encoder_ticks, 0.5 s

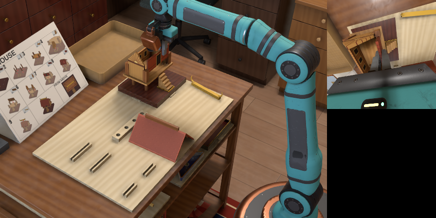R joints 1 10 81 0 90 -91, 744 -17 1041, 0 -1 -100, -100 0 0, 5. Base. Camera -159 1347 2116, 42 -64 -64, -83 -56 2
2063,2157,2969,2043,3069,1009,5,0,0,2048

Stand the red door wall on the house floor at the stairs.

2063,2155,2988,2043,3052,1009,0,0,0,2048
